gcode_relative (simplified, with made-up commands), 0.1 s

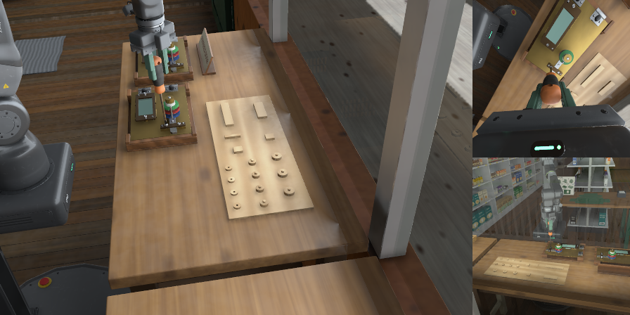R 441 107 203, 0 0 -100, 75 66 0, 31. Base. Camera 480 -1080 815, 10 79 -61, 99 -16 -4

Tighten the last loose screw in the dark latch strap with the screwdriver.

G91 G1 X-0.4 Y-0.7 Z0.0 A-0.1 B-0.1 C-11.8 S0.0
